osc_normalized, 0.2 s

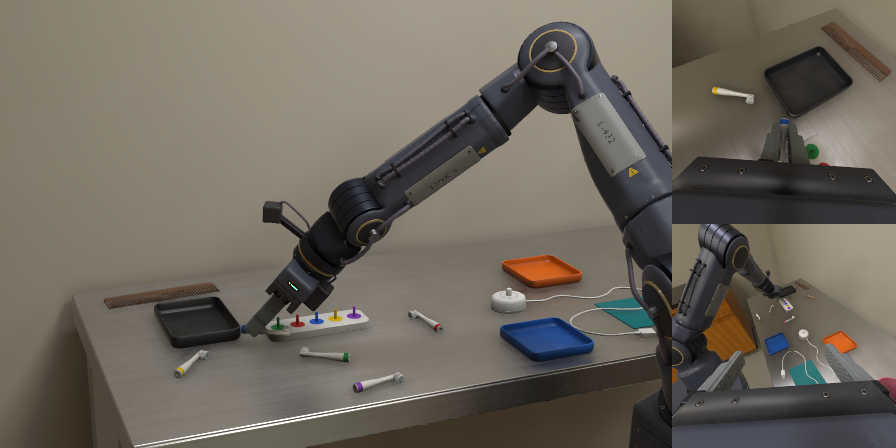R 350 -82 298, 22 86 -45, 94 -31 -13, 110. L 491 586 34, 36 53 -77, 82 -57 -1, 10. Camera -788 971 610, 89 -35 -31, -36 -93 1

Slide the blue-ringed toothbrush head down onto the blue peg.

[-0.001, -0.002, 0.000, 0.000, 0.000, 0.000, -1.00, -0.008, -0.036, 0.110, 0.136, 0.160, -0.266, 1.00]
